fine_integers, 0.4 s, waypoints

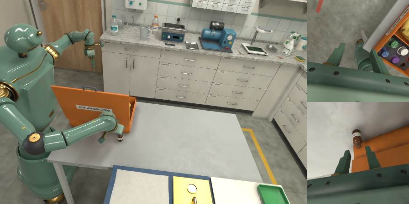R 603 -136 115, 11 50 -86, -98 22 0, 37. L 316 389 241, 8 3 -100, 34 -94 0, 61. Base. Camera 769 -877 941, 2 79 -62, 99 6 11
60327,-13599,11521,-16830,20947,4540,3662,31626,38863,24113,-30748,-5398,-1296,6077,0,0,0

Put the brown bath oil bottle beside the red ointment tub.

60782,-11305,9086,-16826,20918,4506,3662,31619,38873,24113,-30748,-5399,-1299,6077,26,-17,0
